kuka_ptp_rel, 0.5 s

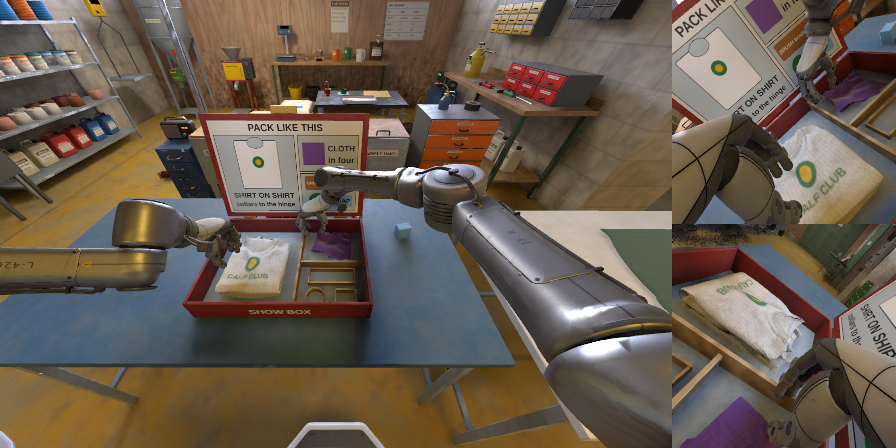R joints 84 18 -88 54 122 -47 -50, 725 80 82, 0 -3 -100, 3 100 -3, 34, tips 15 29 134, 25 73 135, 7 84 137, -12 72 132. L joints 65 88 -86 143 35 -56 80, 519 282 193, 0 0 -100, -98 18 0, 35, tips 14 -25 134, 24 -76 135, 6 -77 136, -12 -77 131. Torso joints 704. Base. Head 0 42. Camera 140 3 649, 74 0 -67, 0 -100 0

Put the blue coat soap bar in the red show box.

R: PTP_REL {A1 4.24, A2 8.04, A3 -2.78, A4 12.20, A5 1.32, A6 4.52, A7 7.69}
R: GRIP(27.8)
R: SET_middle({middle_x 0.0, middle_y -6.4, middle_z -2.0})
L: PTP_REL {A1 -0.13, A2 -0.01, A3 -0.04, A4 -0.08, A5 -0.15, A6 0.11, A7 0.02}
SET_base({forward 0.0, left 0.0, turn_left -0.05})
